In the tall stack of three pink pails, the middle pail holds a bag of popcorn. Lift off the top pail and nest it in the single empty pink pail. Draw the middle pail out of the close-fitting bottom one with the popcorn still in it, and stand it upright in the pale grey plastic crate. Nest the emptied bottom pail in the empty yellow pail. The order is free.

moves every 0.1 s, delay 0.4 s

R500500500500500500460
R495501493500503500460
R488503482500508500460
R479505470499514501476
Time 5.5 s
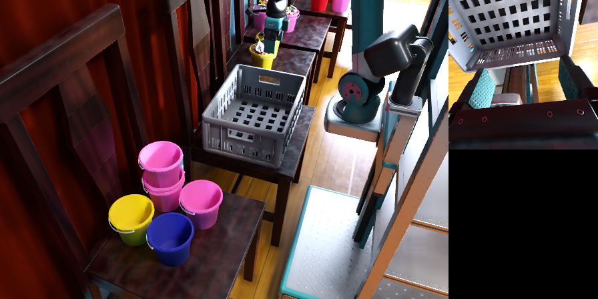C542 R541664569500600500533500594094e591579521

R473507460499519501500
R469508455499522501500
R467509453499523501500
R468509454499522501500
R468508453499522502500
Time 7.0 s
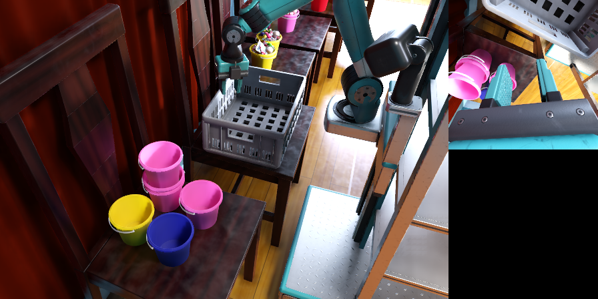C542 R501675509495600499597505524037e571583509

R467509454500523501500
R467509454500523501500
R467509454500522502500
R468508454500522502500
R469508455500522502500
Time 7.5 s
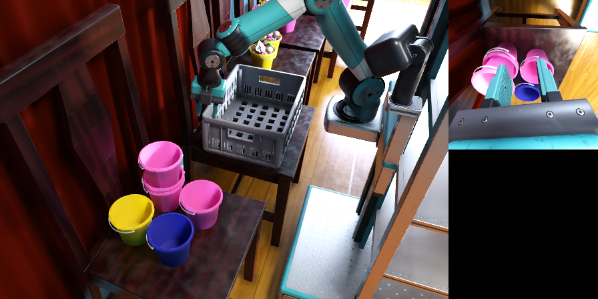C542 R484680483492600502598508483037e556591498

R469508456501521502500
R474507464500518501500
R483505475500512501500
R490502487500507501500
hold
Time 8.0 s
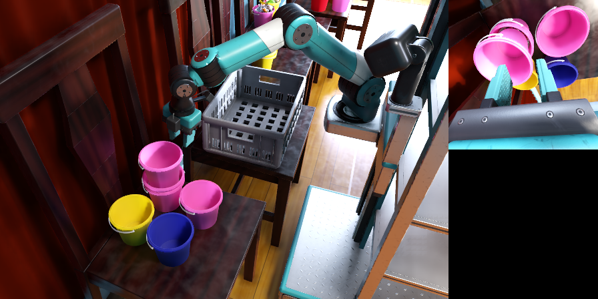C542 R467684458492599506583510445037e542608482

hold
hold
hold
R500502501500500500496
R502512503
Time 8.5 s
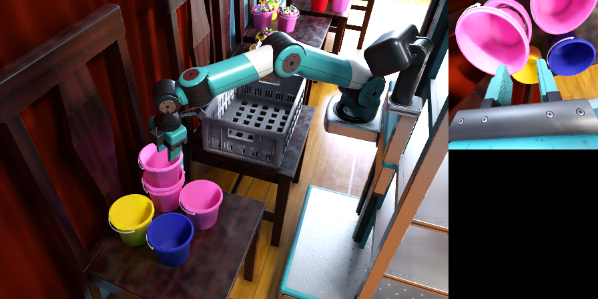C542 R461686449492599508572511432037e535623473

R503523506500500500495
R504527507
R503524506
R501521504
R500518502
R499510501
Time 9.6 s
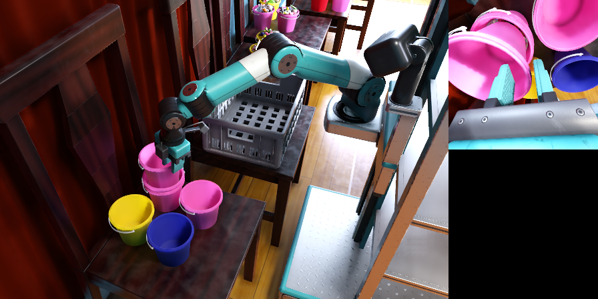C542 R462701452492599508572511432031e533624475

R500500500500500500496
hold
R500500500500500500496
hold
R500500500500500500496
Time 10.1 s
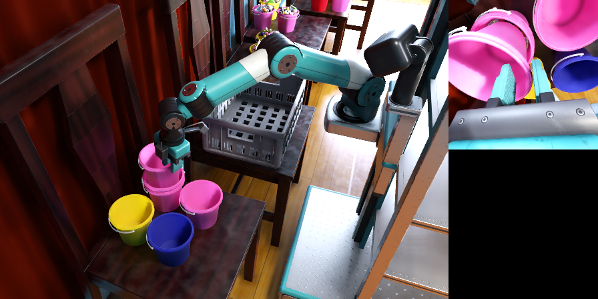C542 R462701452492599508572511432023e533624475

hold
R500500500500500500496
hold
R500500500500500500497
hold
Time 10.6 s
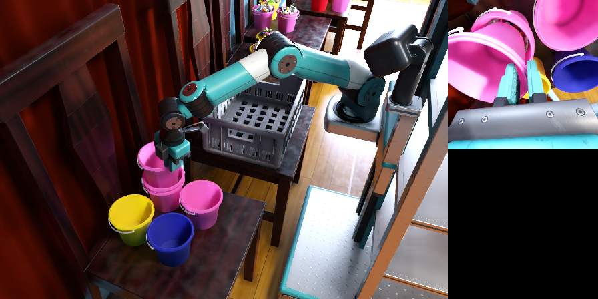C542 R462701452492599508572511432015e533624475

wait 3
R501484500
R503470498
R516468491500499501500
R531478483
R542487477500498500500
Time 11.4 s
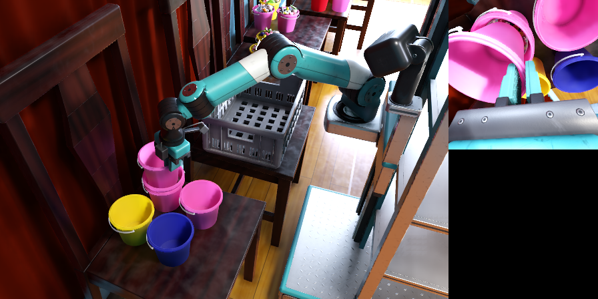C542 R462701452492599508572511432011e533624475

R548496474
R549502473500498500500
R547508474
R531523483500499499500
R515536493
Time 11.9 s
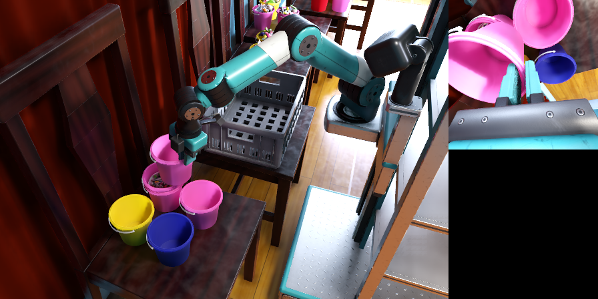C542 R476689445491599508574512433011e543611474

R505542498
R503539498
R503536498
R504531498
R504524498
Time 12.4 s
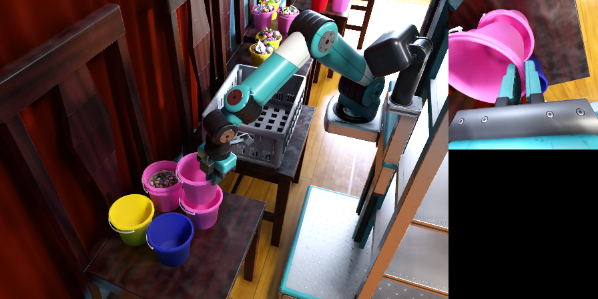C542 R493701436492599508575511435011e551606468

R503517499
R501513499
R501512499500500500520
R501507499
hold
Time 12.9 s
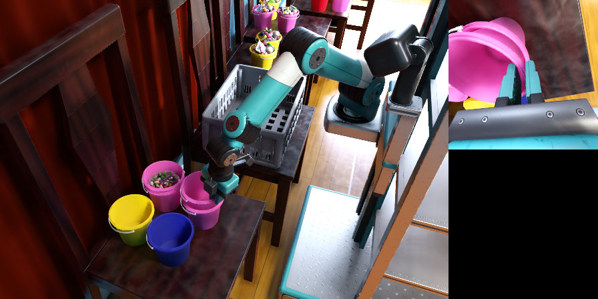C542 R495717435492599507575511435011e547615464

hold
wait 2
R499485501
R496472502500501500503
R481471507500505500500
R466483514500510500500
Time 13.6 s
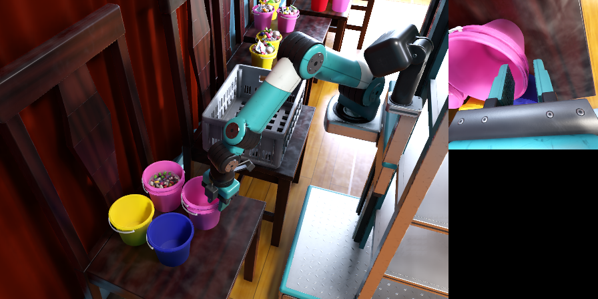C542 R495721434492599507575511435031e545617463

R455492519500514500500
R450498521500515500500
R448501521500515500500
R450502520500515500500
R458502517500513501500
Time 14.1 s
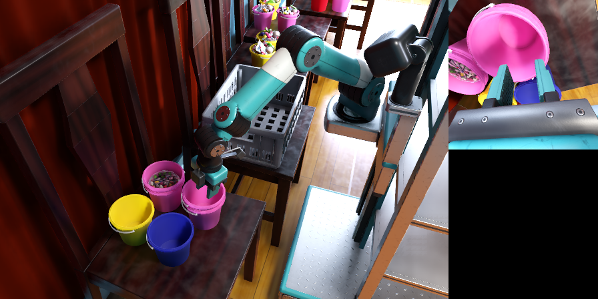C542 R485710438492599508568511427034e544615467

R470501512500509501500
R485500506
hold
R500499499
hold
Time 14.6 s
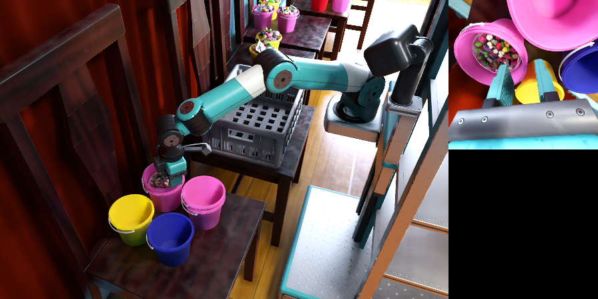C542 R460711448495599510547511412034e531633471

R500501499500500500497
R501510499
R502520499
R502522500
R501518500
R500517501
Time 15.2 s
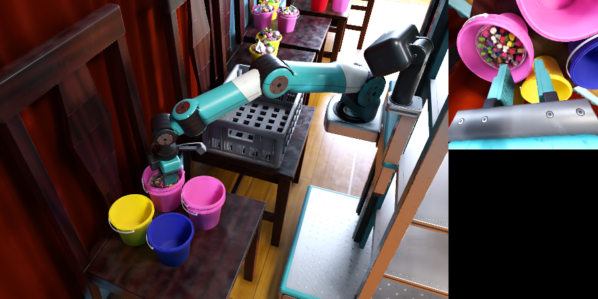C542 R458711449495599510545511411031e529637472

R499514501
R499508501
hold
R500500500
R500500500500500500469
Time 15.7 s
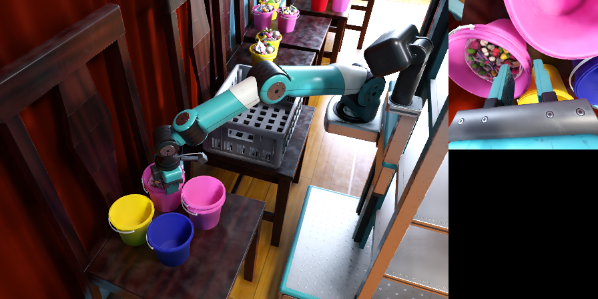C542 R458721449495599510545511412031e527642471

hold
hold
hold
hold
hold
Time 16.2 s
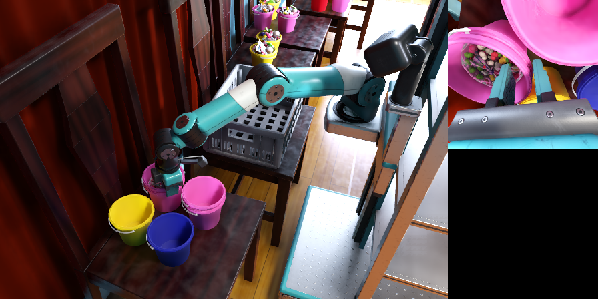C542 R458724449495599510545511412018e527643471

R500499500
R500497500e500497500
R500493500e500493500
R500489500e500490499
R500486500e500487499
R500483500e500483499
R500480500e500480499
R500478500e501479499
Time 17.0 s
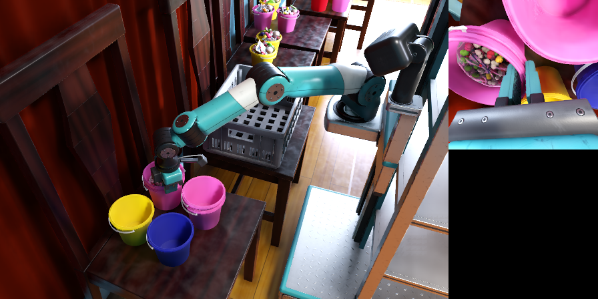C542 R458722449495599510545511411011e527642471

R500474500e501477499
R500475500e501477499
R500478500e500479499
R500480500e500480499
R500478500e500479499
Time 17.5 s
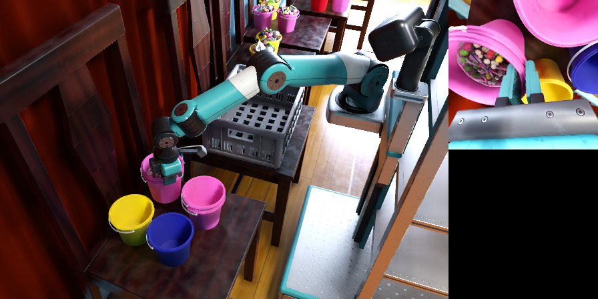C542 R458713449495599510545511411011e527633471

R500480500e500480499
R500480500e500480499
R500479500e500479499
R500477500e501477499
R500477500e501478499
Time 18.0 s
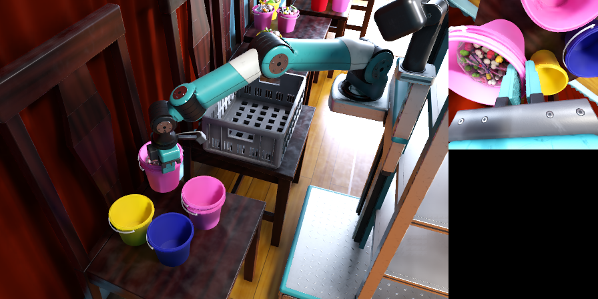C542 R458700449495599510545511411011e527621471

R500479500e501480499
R500480500e500481499
R500480500e500480499
R500480500e500479499
R500479500e500478499
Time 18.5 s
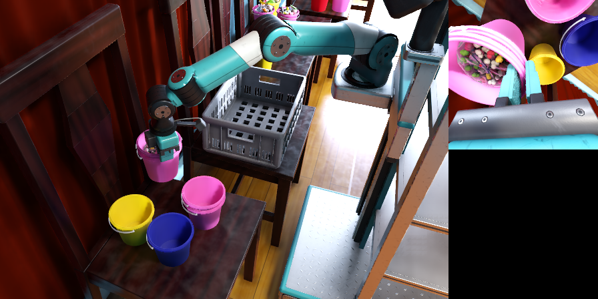C542 R458688449495599510545511411011e527609471

R500476500e501477499
R500478500e501479499
R500479500e501479499
R500479500e500479499
R500479500e500478499
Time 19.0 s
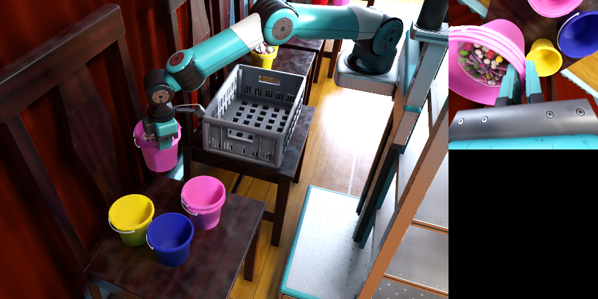C542 R458677449495599510545511411011e527598471

R500478500e500477499
R500476501e501476499
R500475500e501476499
R500476500e501477499
R500480500e500479499
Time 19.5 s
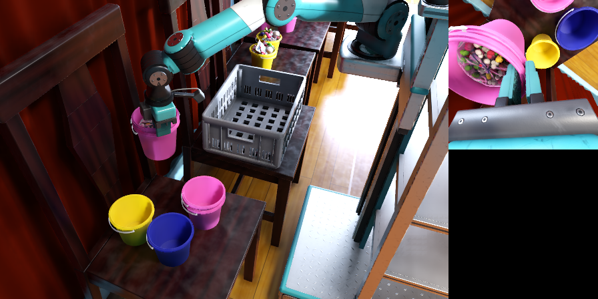C542 R458666449495599510545511411011e527587471

R500478500e500478499
R500477500e501477499
R501477500e501477499
R500479500e501479499
R500479500e500479499
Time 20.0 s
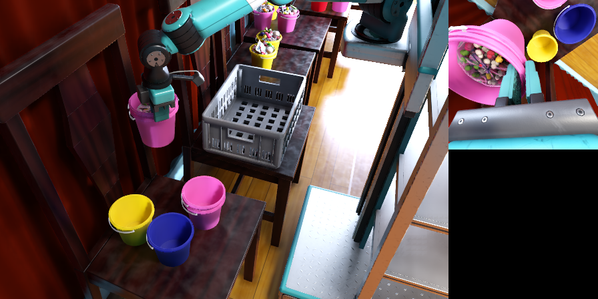C542 R458655449495599510545511411011e527574471

R500477500e500478499
R500478500e501478499
R500478500e500478499
R500480500e500479499
R500482500e500481499
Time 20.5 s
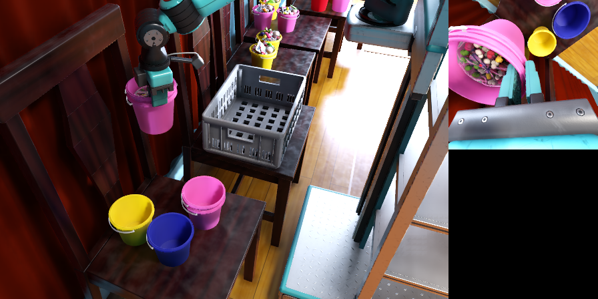C542 R458642449495599510545511411011e527562471

R500485500e500484499
R500489500e500488499
R500492500
R500495500
hold
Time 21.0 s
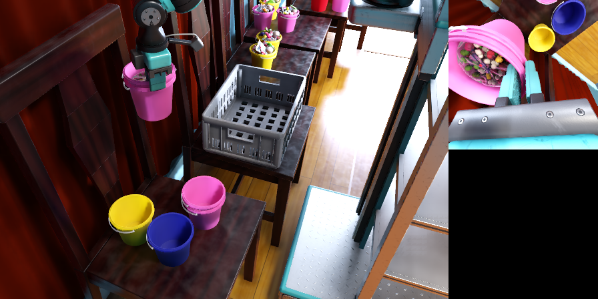C542 R458631449495599510545511411011e527551471

hold
hold
R505499504501490499500
R510500508501478498500
R513500511501471497500
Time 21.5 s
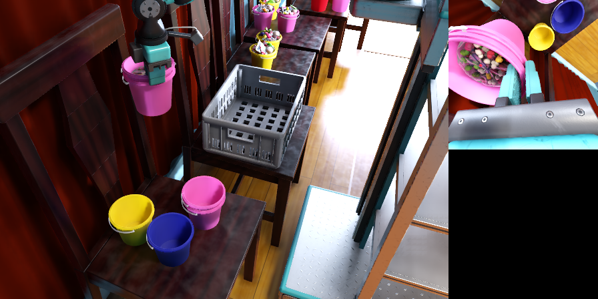C542 R458627449495599510545511411011e527548471

R514501512501468497500
R514500513501467497500
R512501514502465497500
R509501516502465497500
R507501516503466497500
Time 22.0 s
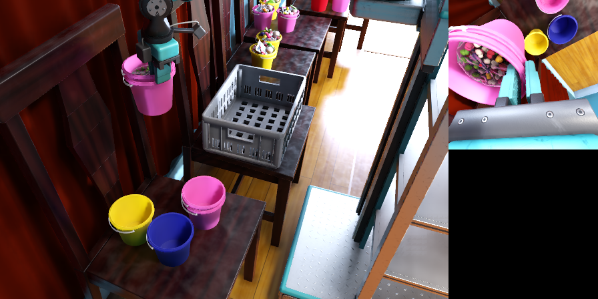C542 R461628452495599509568510427011e528542473

R504500517503466498500
R501500517503466498500
R498501518503466498500
R495501518504466498500
R492501518504466499500
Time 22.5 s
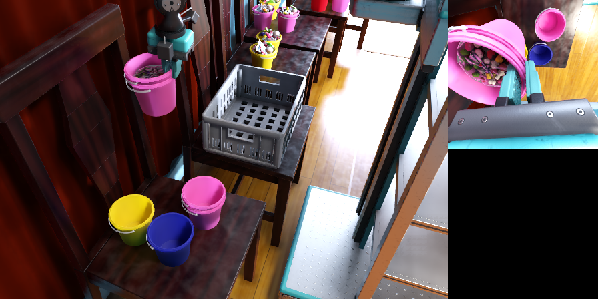C542 R467629460495599509598507482011e530534477

R490501516503465500500
R487501516503465501500
R484501515504466501500
R482501514504465501500
R481501512503465501500
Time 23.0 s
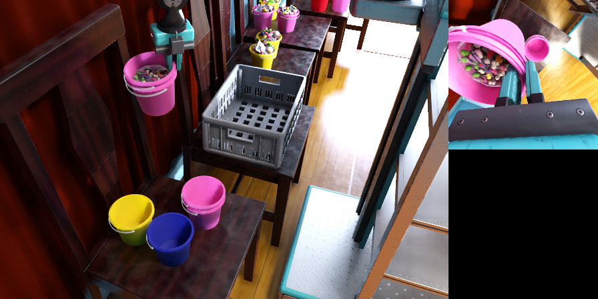C542 R465629469492599511589503545011e529532481

R479501510503465502500
R478501509502466503500
R478501507502466503500
R478500507502466503500
R478500506502473502500
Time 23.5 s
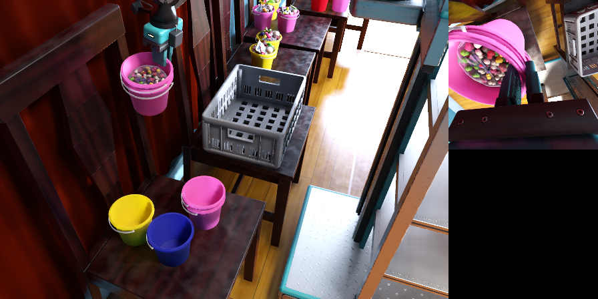C542 R456630477484598509543499590011e526535486

R479500507501483501500
R478500507500492501500
R479500508500498501500
R487500505
hold
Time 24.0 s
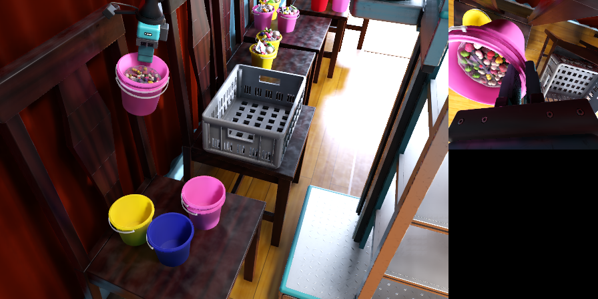C542 R445631481477597501485496599011e522542492

hold
hold
hold
R498499500
R495498501
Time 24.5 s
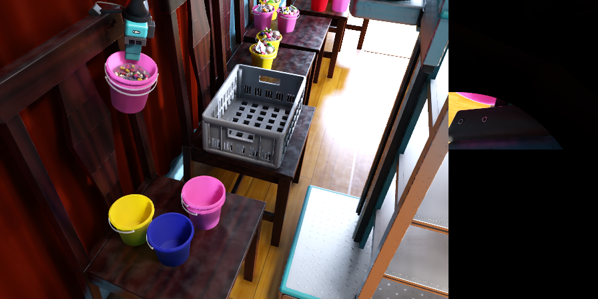C542 R436631484476597500478495597011e519551494

R494498502
R495499502
R495499501
R501499500
hold
hold
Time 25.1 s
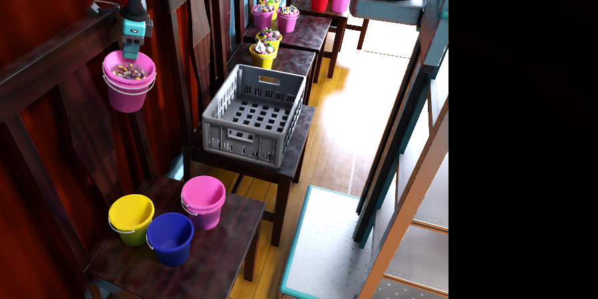C542 R435631484476597500478495598011e519553494

hold
R500500500
hold
R499500500
R498498501499499499500
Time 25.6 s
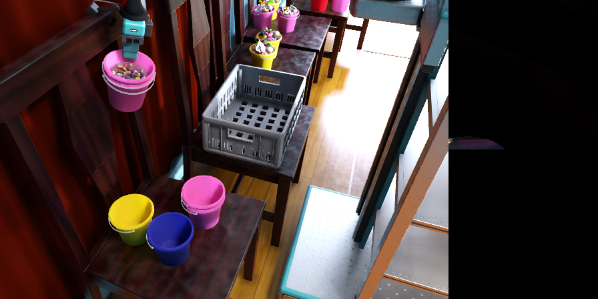C542 R435631484476597500478495597011e519553495

R496498502
R495497503
R501499500
R503500499
hold
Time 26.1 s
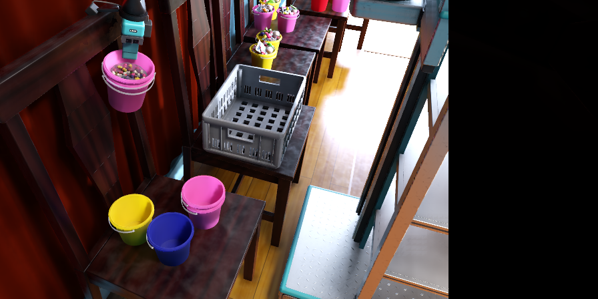C542 R434631484477597499478496597011e518554495

hold
hold
hold
R503495500500503504500
R505489500501505508500
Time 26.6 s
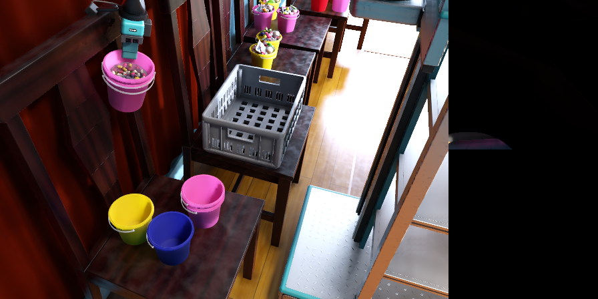C542 R434631484477597499477496597011e518554495

R503484500502503509500
R500486501502501507500
R499491500
R500496500
hold
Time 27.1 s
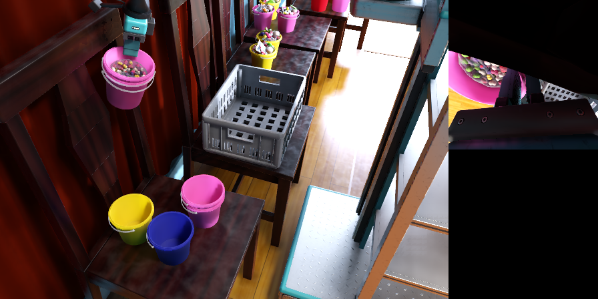C542 R436628484469595501482493598011e520548494

hold
hold
hold
R499500500
R497500501
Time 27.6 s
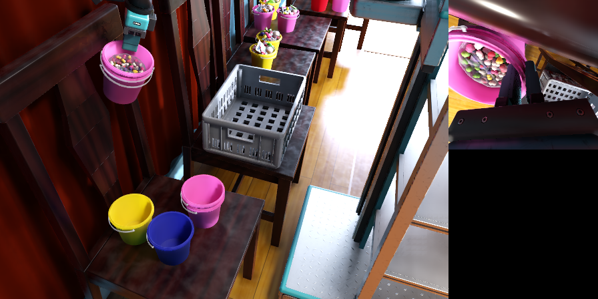C542 R435625485465594502483491598011e522542493

R497499501
R497499501500500501500
R497500501
R497500501
R501499500
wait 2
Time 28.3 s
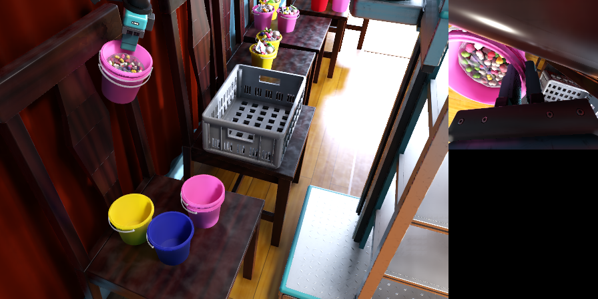C542 R434625485465594502483491598011e521543494

hold
hold
hold
R499497500
R499495501500499499500
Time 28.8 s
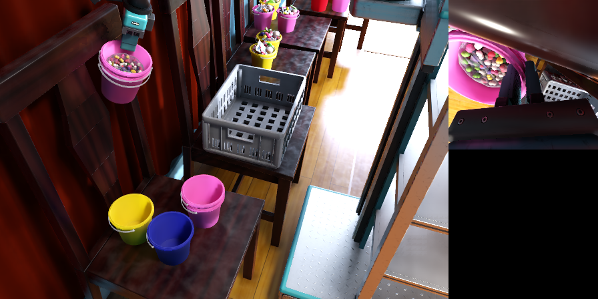C542 R434625485465593502483491598011e521543494

R498493501500499500500
R498491500500500502500
R498488500500500504500
R498485500
R500487500499501504500
R500492500
R500491500500501501500
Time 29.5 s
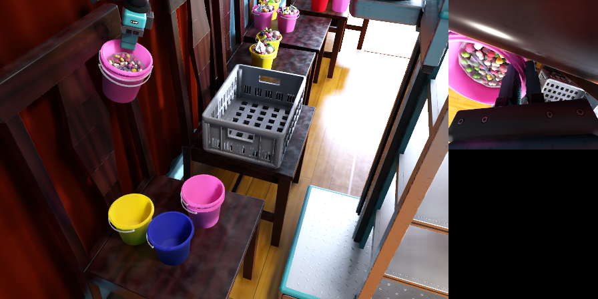C542 R434624485467594503481490598011e521544493

R499490500499500500500
R499489500499501500500
R499490501499501500500
hold
hold
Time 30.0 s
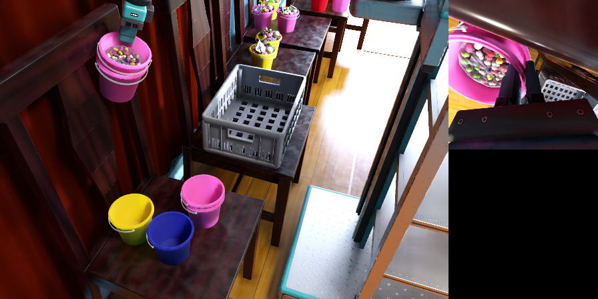C542 R434619485464593503482490598011e522540493

hold
R498492501498502499500
R499487500497502495500
R500485500496501493500
R500486500497501494500
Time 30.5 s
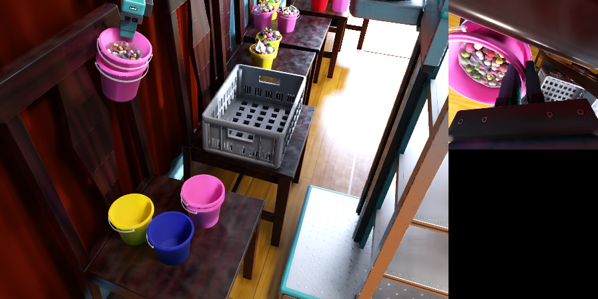C542 R435616485467594502480491598011e523539494

R501486500498501496500
R501487500499501498500
R501486500499500499500
R500485500
R500485500
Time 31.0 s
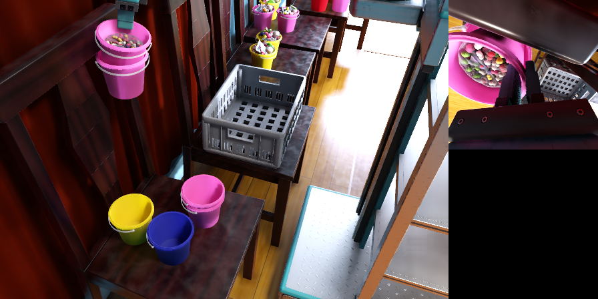C542 R435609485478598498481498598011e521542496

R500486500
R499492500
R499496500
hold
hold
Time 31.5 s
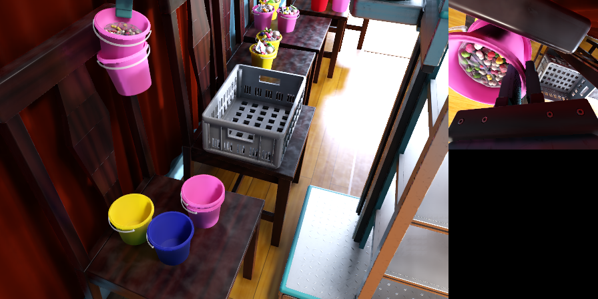C542 R435602485480598497481499598011e522541497

hold
R499497500
R498495500
R498495500
hold
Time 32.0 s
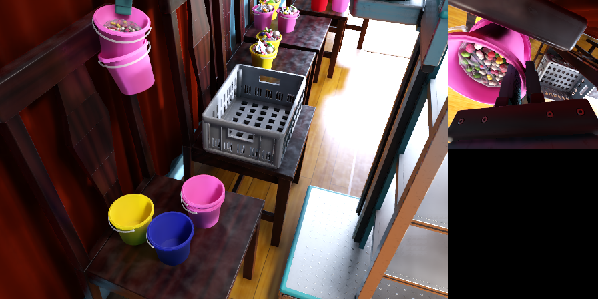C542 R436601485480598497481499598011e522540497

hold
hold
R506503497
R513506494
R517507488500500502500
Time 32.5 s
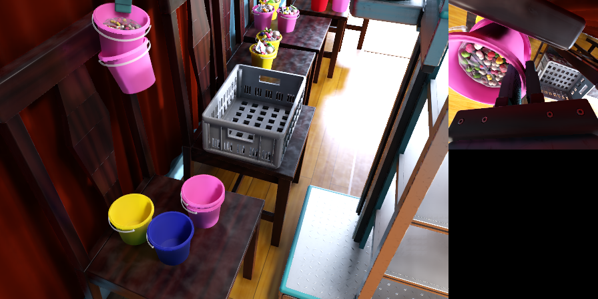C542 R436599485481598497481499598011e522540497

R514506483500500502500
R506503473501500504500
R499501465501500506500
R496500461501500507500
R496498462501500507500
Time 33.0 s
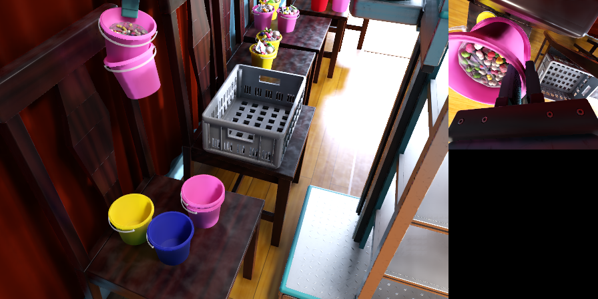C542 R440602481478597497481498598011e525532495

R495498461502500507500
R496499463502500507500
R496499462501500507500
R496498463501500507500
R496499468501500506500
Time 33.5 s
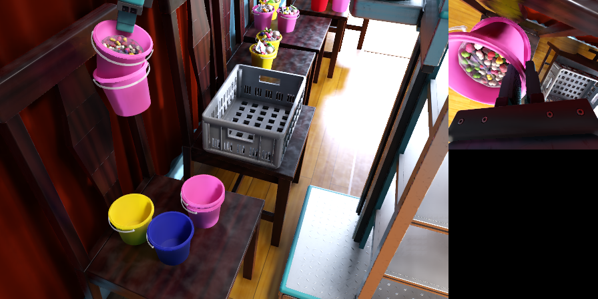C542 R440602462467594500482494598011e528531484

R497499475501500504500
R498499485
R499499495500500501500
R500499500
hold
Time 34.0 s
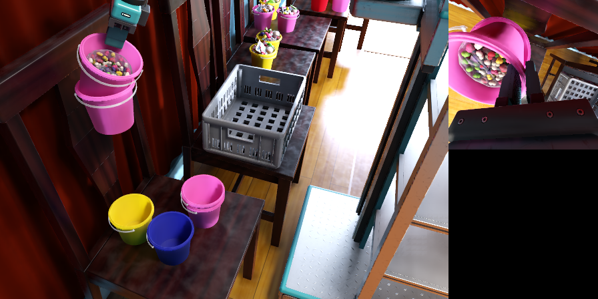C542 R438602444456590502483489598011e530538472

hold
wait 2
R500502500
R500506500e500506500
R500511500e500511500
R500514500e500515500
